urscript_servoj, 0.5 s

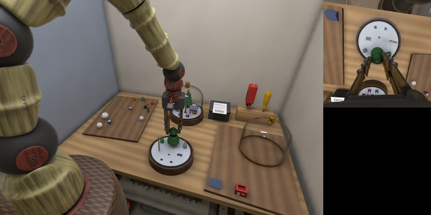R joints 29 9 38 98 0 34 -35, 464 -242 140, -1 0 -100, -10 99 0, 37. Torso joints 285. Base. Camera -164 -379 668, 81 24 -54, 27 -96 -3
servoj([0.5090, 0.1606, 0.6664, 1.7172, -0.0050, 0.6021, -0.6063])
rq_move(183)
set_torso([0.285])
set_base([0.000, 0.000, 0.0000])

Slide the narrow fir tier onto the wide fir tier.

servoj([0.5099, 0.1822, 0.6848, 1.7120, -0.0049, 0.5629, -0.6075])
rq_move(200)
set_base([0.000, 0.000, 0.0001])
